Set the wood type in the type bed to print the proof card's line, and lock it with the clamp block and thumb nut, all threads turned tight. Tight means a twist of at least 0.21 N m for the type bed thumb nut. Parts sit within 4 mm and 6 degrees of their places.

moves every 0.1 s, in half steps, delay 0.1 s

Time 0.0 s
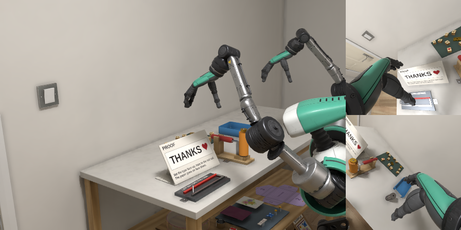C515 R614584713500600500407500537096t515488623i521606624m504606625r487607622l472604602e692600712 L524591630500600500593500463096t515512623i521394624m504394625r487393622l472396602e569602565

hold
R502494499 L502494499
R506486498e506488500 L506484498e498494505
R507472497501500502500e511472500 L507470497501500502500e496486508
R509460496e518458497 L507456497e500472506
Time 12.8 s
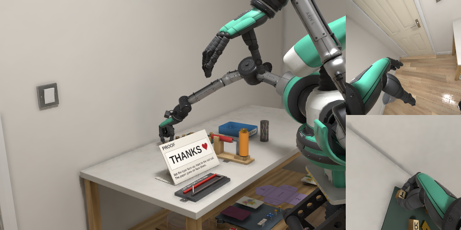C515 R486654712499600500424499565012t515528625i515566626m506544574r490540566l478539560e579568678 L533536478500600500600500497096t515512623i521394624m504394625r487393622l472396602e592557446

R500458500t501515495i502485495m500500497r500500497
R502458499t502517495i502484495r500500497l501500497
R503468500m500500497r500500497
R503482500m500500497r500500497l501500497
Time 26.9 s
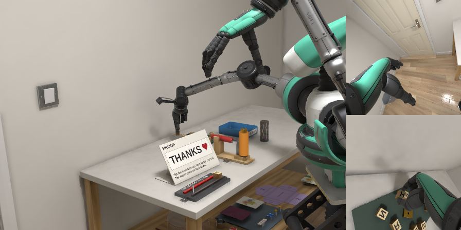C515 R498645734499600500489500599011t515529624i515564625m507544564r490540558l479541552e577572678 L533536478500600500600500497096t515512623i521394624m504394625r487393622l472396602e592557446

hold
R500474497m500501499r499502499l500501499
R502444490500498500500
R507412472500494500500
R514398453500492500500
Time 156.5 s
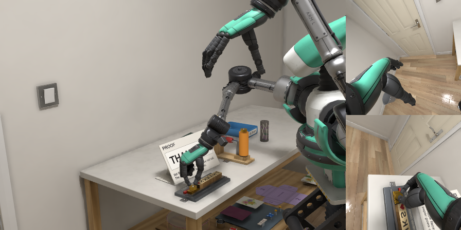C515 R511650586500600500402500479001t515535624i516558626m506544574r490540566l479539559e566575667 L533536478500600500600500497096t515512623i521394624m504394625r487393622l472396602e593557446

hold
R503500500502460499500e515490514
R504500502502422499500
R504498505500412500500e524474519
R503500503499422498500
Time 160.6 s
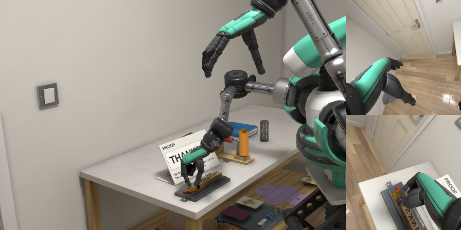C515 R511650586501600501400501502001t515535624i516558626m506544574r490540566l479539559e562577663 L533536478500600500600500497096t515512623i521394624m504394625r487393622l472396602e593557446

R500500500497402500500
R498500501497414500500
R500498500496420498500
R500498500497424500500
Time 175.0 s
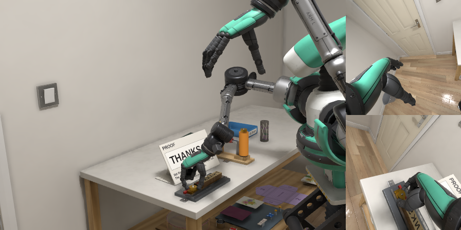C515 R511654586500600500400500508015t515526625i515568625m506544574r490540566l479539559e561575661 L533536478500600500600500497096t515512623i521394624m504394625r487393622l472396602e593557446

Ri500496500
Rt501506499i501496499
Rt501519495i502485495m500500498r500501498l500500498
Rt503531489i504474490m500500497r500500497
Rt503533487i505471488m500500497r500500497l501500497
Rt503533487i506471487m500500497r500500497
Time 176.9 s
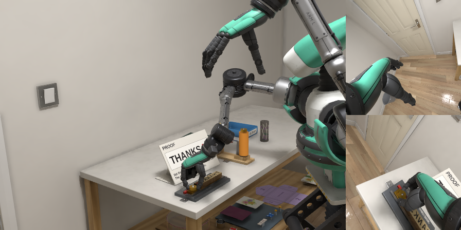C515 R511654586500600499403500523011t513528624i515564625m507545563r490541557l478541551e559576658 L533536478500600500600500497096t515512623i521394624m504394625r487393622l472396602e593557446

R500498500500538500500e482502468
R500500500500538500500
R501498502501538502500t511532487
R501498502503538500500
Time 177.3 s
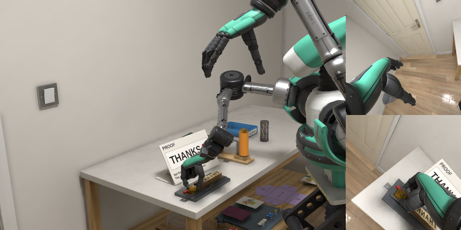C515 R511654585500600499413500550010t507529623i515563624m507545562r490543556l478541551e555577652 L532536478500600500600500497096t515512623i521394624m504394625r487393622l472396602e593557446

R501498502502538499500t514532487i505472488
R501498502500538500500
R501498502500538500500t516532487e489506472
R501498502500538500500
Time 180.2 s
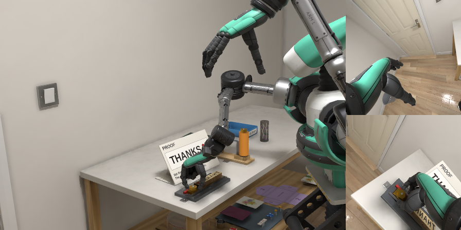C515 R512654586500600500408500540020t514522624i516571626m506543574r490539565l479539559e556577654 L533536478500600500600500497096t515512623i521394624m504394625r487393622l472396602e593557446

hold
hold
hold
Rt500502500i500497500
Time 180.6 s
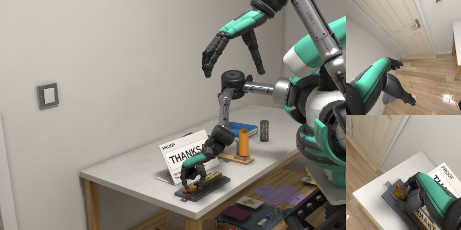C515 R512654586500600500407500538020t515522624i516571626m506543574r490540566l479539560e557577654 L533536478500600500600500497096t515512623i521394624m504394625r487393622l472396602e593557446

Rt500504500i500495500
Rt500504500
Rt500504500i500495500
Rt500504500i500497500
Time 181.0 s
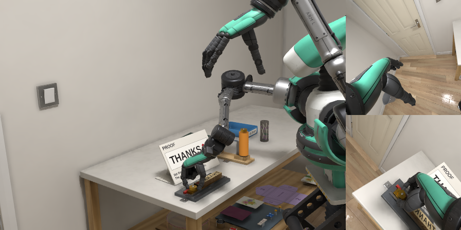C515 R512654586500600500408500538015t515526624i516568626m506543574r490540566l479539560e557577654 L533536478500600500600500497096t515512623i521394624m504394625r487393622l472396602e593557446

Rt500504500i499500500
Rt500506499i500492498l500500499
Rt501517494i502480493m500500497r500500497l500500497
Rt502528489i505469487l501500497
Rt503530488i506468486m500500497r500500497
R500498500m500500497r500500497l501501497
Rm500500497
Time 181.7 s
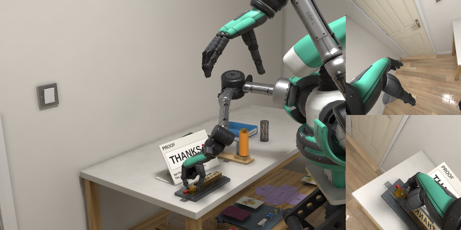C515 R512654586500600500408500538010t516529624i516565625m506543571r490540563l479539557e557577654 L533536478500600500600500497096t515512623i521394624m504394625r487393622l472396602e593557446

R498500501t502530488m500500497r500500497
Rm500500497r500500497l500500498
hold
Rm500500497r500501497l500500498
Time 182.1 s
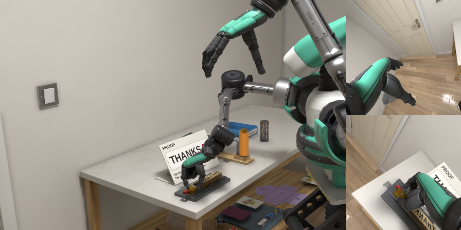C515 R512654586500600500408500538010t516529624i515564625m506543567r491540559l479540554e557577655 L533536478500600500600500497096t515512623i521394624m504394625r487393622l472396602e593557446

hold
hold
R500498500500514500500m500501498r499501499l500501499e494494487
R500498500500528500500
R499500498500536500500
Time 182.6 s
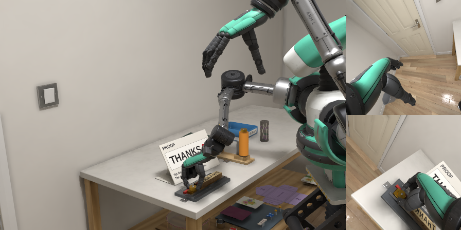C515 R512654586500600500410500544011t515529624i516564625m506544564r490541557l479541552e556577654 L533536478500600500600500497096t515512623i521394624m504394625r487393622l472396602e593557446

R499500498500536500500t503531487i505470487m500501499r500501499l500501499
R500498500500536500500
R498498501500536500500
R500498500500538500500t509531488r500501500e488506471
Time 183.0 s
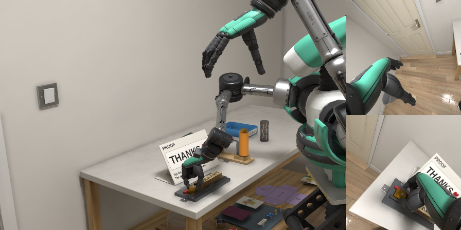C515 R511654586500600500424500564011t510529624i516564625m506545562r490542556l478542551e554578648 L532536478500600500600500497096t515512623i521394624m504394625r487393622l472396602e593557446

R501498502500538500500
R501498502500538500500t513531487
R501498502500538500500
R503498500500538500500t516531488i504472488
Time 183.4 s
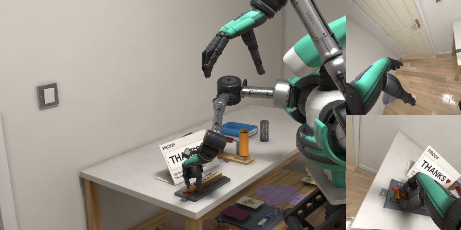C515 R511654586500600499442500582010t506529623i517563625m506545562r490543556l478542551e551580643 L532536478500600500600500497096t515512623i521394624m504394625r487393622l472396602e593557446

R503498500502538499500
R503498500502538499500t519531488e492506473
R499496498498536501500t519532487i505473488e493496474
R496498495498524501500
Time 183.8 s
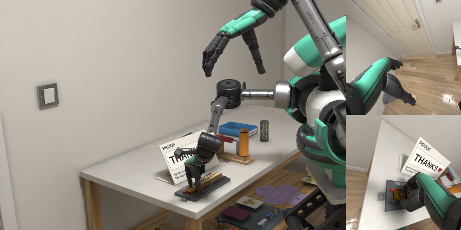C515 R512654587500600500465500594009t507530623i515562625m506545562r490543556l478542551e550583638 L533536478500600500600500497096t515512623i521394624m504394625r487393622l472396602e593557446

R493498495
hold
hold
Rt513522492i504480492
Rt505508498i501493498
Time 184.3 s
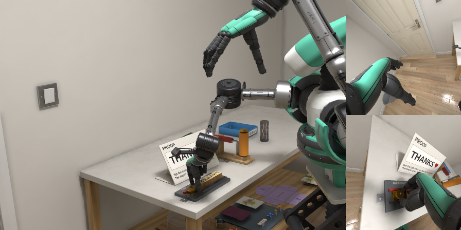C515 R513654587501600501472500596007t509531623i515562625m506545562r490543556l478542551e550582636 L533536478500600500600500497096t515512623i521394624m504394625r487393622l472396602e593557446

Rt500499500i500501500
Rt500499500i499501500
Rt502499500i500501500
Rt503499500i501501500
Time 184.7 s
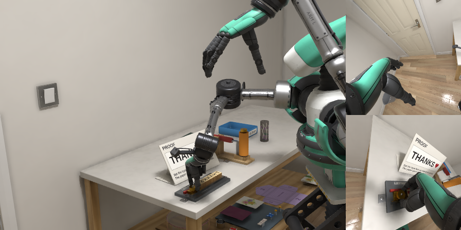C515 R512654586500600500472500596012t506528623i515565625m506545562r490543556l478542551e549582636 L533536478500600500600500497096t515512623i521394624m504394625r487393622l472396602e593557446

Rt504495500i500504499m500500502r500499501l500499501
Rt506494501i500506500m500499506r500500503
Rt507495501r500499504l501498505
Rt505498501i500502501m500500506r500497505l501499503
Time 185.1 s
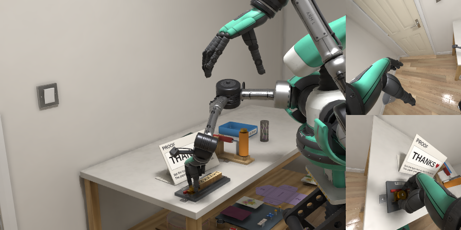C515 R511654586500600500472500596020t512523624i515571625m506544566r490542558l478541552e549582636 L533536478500600500600500497096t515512623i521394624m504394625r487393622l472396602e593557446

R500498500500492500500t502500500m500500506r500498506l501499506
R503498500500452500500t500501500i500499500r500499505
R503498500500408500500t500501500m500499503l500499504e519468558
R504500502500382500500m500500502r500500502l500500502
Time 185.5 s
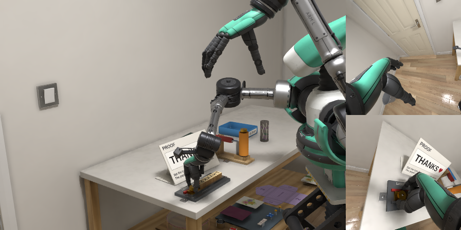C515 R511654586500600500461500592021t515522624i515572626m506544572r490540564l479539558e550581638 L532536478500600500600500497096t515512623i521394624m504394625r487393622l472396602e593557446

R503498500500384500500l500500501e537462582
R503498500500424500500m500500501
R502498499500466500500
hold
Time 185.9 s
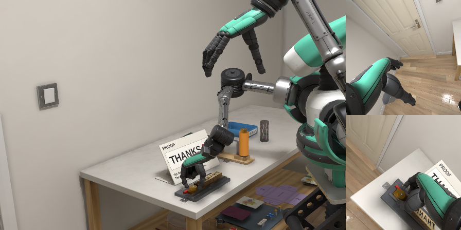C515 R512654586500600500409500542020t515523624i515571625m506544574r490540566l479539559e556575652 L533536478500600500600500497096t515512623i521394624m504394625r487393622l472396602e593556446

hold
hold
hold
Rt500502500i500497500
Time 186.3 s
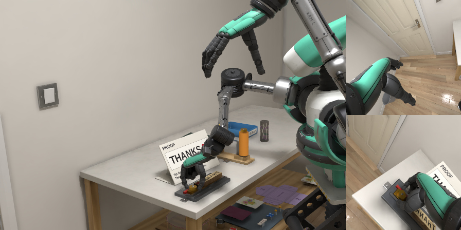C515 R512654586500600500409500541020t515523624i515571625m506543574r490540566l479539559e556575653 L533536478500600500600500497096t515512623i521394624m504394625r487393622l472396602e593557446

Rt500504500i500495500
Rt500504500i500495500
Rt500504500i500495500
Rt500503500i500494500
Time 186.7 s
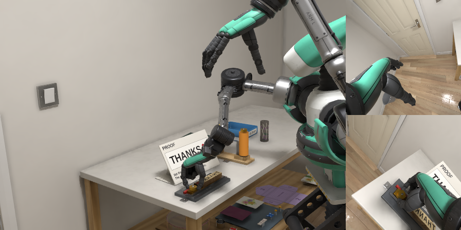C515 R512654586500600500409500541015t515526624i515568626m506543574r490540566l479539559e556575653 L533536478500600500600500497096t515512623i521394624m504394625r487393622l472396602e593557446

Rt500499500i500498499
Rt501511497i502487496m500500499r500500499l500500499
Rt502523492i504476491m500500497r500500497l500500497
Rt503531488i505469487l501500497
R500500500m500500497r500500497
R499500498i505469486m500500497r500500497l501501498
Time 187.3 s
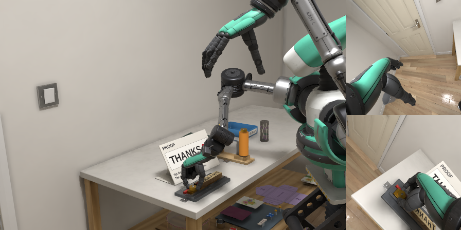C515 R512654586500600500409500542010t516529624i516564625m506544571r490540563l479539557e556575653 L533536478500600500600500497096t515512623i521394624m504394625r487393622l472396602e593557446

Rt503530488m500500497l501500498
Ri505470487m500500497r500500497l500500498
Rm500500497r500500497l500500498
hold
Rm500500497r500501498l500501498
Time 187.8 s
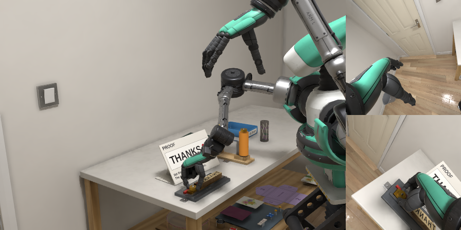C515 R511654586500600500409500542010t515529624i515564625m507544567r490540559l479540553e556575653 L533536478500600500600500497096t515512623i521394624m504394625r487393622l472396602e593557446

hold
hold
R499500498500514500500t503530488m500501498r499501498l500501499
R499500498500528500500
R499500498500536500500
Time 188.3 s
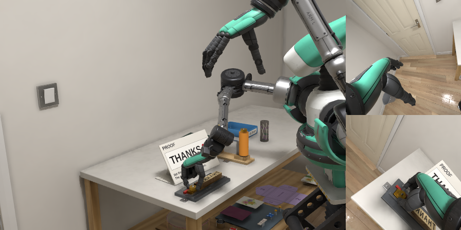C515 R511654586500600500412500547011t514529624i515564625m507544564r490541557l478541552e556575652 L533536478500600500600500497096t515512623i521394624m504394625r487393622l472396602e593557446

R499500498500536500500r500502499
R500500500500536500500
R500500500500536500500
R500500500500534500500t510530488e489504472
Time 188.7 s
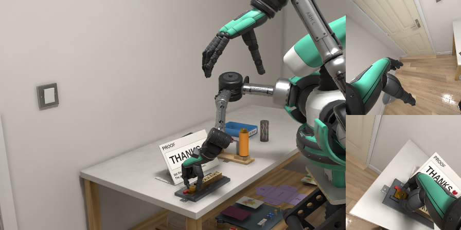C515 R511654586500600500426500567010t509529623i515564625m507545563r490543556l478541551e553577647 L533536478500600500600500497096t515512623i521394624m504394625r487393622l472396602e593557446

R500500500500536500500
R500500500500536500500t513530488
R501500502500536500500
R501500502500536500500t517530488i505472487
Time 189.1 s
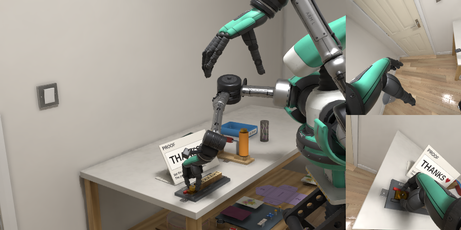C515 R511654585500600499444500583010t505529623i516563625m507545563r490543556l478541551e551579642 L532536478500600500600500497096t515512623i521394624m504394625r487393622l472396602e593557446

R501500502502536499500
R503498500502536499500t520531488i504473488
R503498500500536500500
R503498500500524500500t523531488
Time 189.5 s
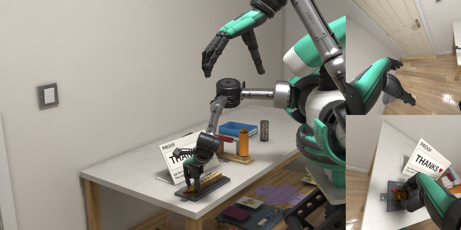C515 R510654586500600500465500593009t503529622i518562625m507545563r490543556l478541551e550582637 L532536478500600500600500497096t515512623i521394624m504394625r487393622l472396602e593557446

hold
Rt525532487
hold
Rt526532486
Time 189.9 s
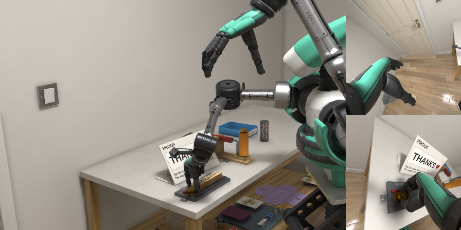C515 R510654586500600500471500596009t504529622i518562625m507545563r490543556l478541551e549583636 L532536478500600500600500497096t515512623i521394624m504394625r487393622l472396602e593557446

Rt513517496i500485495
Rt499500500i500499500
Rt499499500i500501500
Rt500498500i500501500
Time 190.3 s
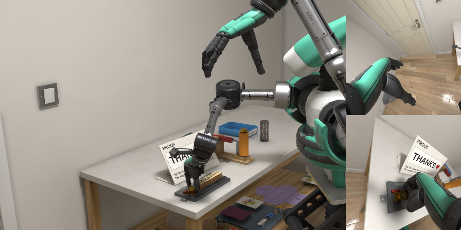C515 R510654586500600500471500596010t502528623i518563625m507545563r490543556l478541551e549583636 L532536478500600500600500497096t515512623i521394624m504394625r487393622l472396602e593557446

Rt502498500i500502500
Rt501497500i500502500
R502500499t505491501i499509500m500499504r500498504l500499502
Rt508492502i498512500m500498507l500498505
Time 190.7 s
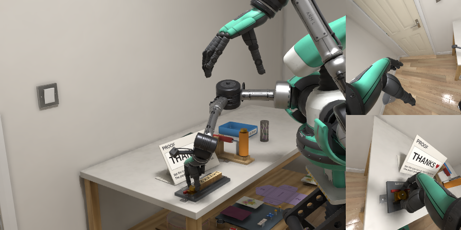C515 R511654586500600500472500596015t503525623i518566625m507545563r490543556l478541551e549583636 L533536478500600500600500497096t515512623i521394624m504394625r487393622l472396602e593557446

Rt509494501i497509500m500498507r500498507l500499504
Rt507498501i498502500m500500506
R500490500m500501504r500500504l501500502e501482502
R500472500m500501503r500500502l500500502e502462499
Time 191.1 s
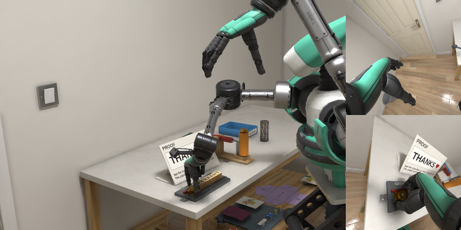C515 R511654586500600500472500596026t513518624i516576625m507543572r490540563l478540556e549583636 L533536478500600500600500497096t515512623i521394624m504394625r487393622l472396602e593557446

R500444503500496500500r500500502l500500502e506434500
R500420506500490500500t501500500l500500502e512418505
R499400511500474500500r500500501e526398520
R503386519499454498500r500500501e541402547
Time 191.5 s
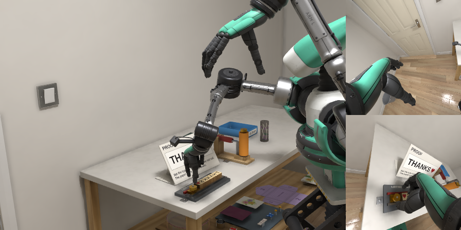C515 R511642586500600500467500594026t514518625i516575625m507544574r490540565l478540558e550572636 L532536478500600500600500497096t515512623i521394624m504394625r487393622l472396602e593557446

R503388524499440498500l501499501e548422564
R504408526502436499500
R499428523502442499500
R499450517500456500500
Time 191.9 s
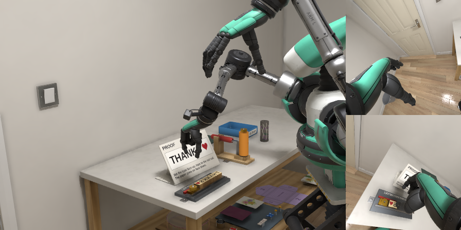C515 R511622591500600500433500574026t515518624i516575625m507544574r490540566l479539560e559556647 L533536478500600500600500497096t515512623i521394624m504394625r487393622l472396602e593557446

R501472510500472500500
R501486504
R500496500500496500500
hold
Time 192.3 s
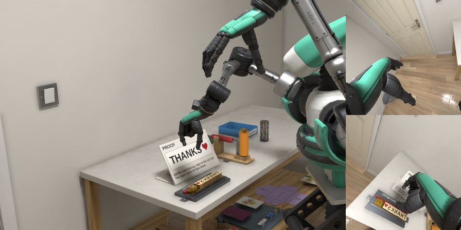C515 R511617593500600500421500561026t515518624i516575625m507544574r490540566l479539560e564554655 L533536478500600500600500497096t515512623i521394624m504394625r487393622l472396602e593557446

hold
hold
hold
hold
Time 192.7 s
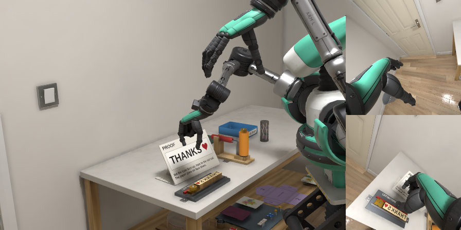C515 R511617593500600500421500561026t515518624i516575625m507544574r490540566l479539560e564554655 L533536478500600500600500497096t515512623i521394624m504394625r487393622l472396602e593557446

hold
hold
hold
hold
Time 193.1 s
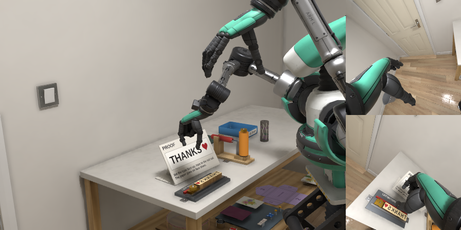C515 R511617593500600500421500561026t515518624i516575625m507544574r490540566l479539560e564554655 L533536478500600500600500497096t515512623i521394624m504394625r487393622l472396602e593557446

done
